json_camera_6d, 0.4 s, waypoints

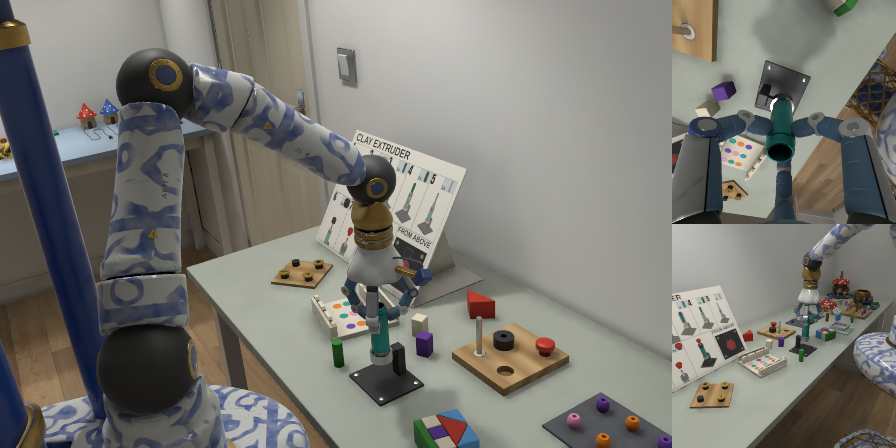R 69 161 1046, 7 90 43, -94 20 -27, 24, tips 0 -22 132, 14 8 132, -18 11 132. Base. Camera 1494, -9 -91 -40
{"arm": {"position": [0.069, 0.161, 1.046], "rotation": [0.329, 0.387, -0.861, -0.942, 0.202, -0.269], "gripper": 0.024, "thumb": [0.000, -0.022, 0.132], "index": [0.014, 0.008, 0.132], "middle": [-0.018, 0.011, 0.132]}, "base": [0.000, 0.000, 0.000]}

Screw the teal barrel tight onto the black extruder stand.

{"arm": {"position": [0.070, 0.161, 1.045], "rotation": [0.416, 0.356, -0.837, -0.906, 0.239, -0.348], "gripper": 0.029, "thumb": [0.000, -0.025, 0.132], "index": [0.017, 0.010, 0.133], "middle": [-0.020, 0.012, 0.133]}, "base": [0.000, 0.000, 0.000]}
